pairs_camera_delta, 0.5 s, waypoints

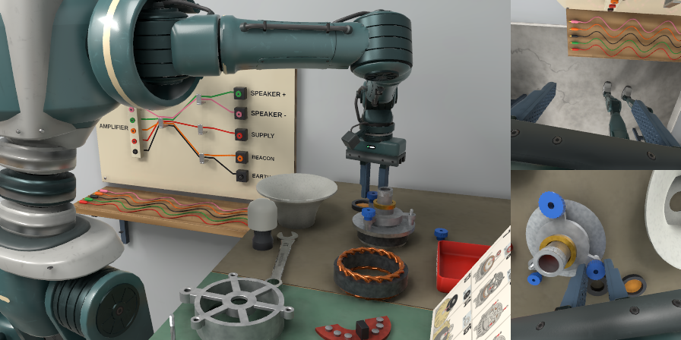R 247 49 1123, 2 95 32, -82 -16 55, 25. L -444 -214 1418, 2 95 31, 86 15 -49, 110. Base. Camera 481, -2 -95 -31

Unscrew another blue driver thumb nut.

R: position x=+0 y=+0 z=+0 rotation rx=+1.0 ry=+60.4 rz=+19.9 grip=+15 | L: position x=+0 y=+0 z=+0 | base forward=+0 left=+0 turn_left=+0.0
